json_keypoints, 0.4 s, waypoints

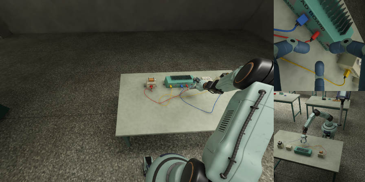R 620 -297 116, 71 7 -70, 35 -90 27, 37, tips 0 -27 133, 23 13 133, -22 13 133. Base. Camera 46 211 736, 62 1 -78, 1 -100 0
{"arm": {"points": [535.0, -304.6, 200.2, 610.5, -271.1, 108.6, 630.5, -322.3, 124.1], "thumb": [0.0, -26.8, 132.9], "index": [23.2, 13.5, 132.9], "middle": [-22.5, 13.3, 132.9]}, "base": [0.0, 0.0, 0.000]}

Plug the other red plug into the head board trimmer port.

{"arm": {"points": [509.5, -306.7, 248.6, 583.0, -269.0, 155.6, 606.3, -328.1, 173.4], "thumb": [0.0, -31.3, 132.9], "index": [26.7, 15.7, 132.9], "middle": [-27.0, 15.5, 132.9]}}
